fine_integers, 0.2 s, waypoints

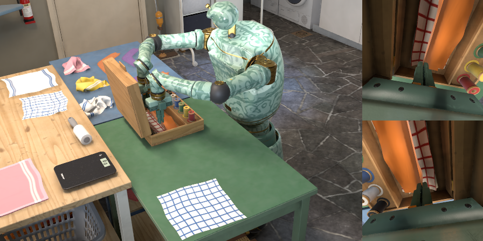R 588 -62 884, 2 1 -100, 100 0 2, 2. L 591 109 884, -1 0 -100, -100 -1 1, 2. Base. Camera 1259 1759 1966, -36 -77 -52, -89 45 -5
58763,-6165,88414,22124,22168,318,213,59103,10862,88381,22305,-22063,-99,213,0,0,0

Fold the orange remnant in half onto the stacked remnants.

59734,-6179,87420,22277,22132,126,525,60064,10799,87434,22235,-22110,-83,529,5,-86,0
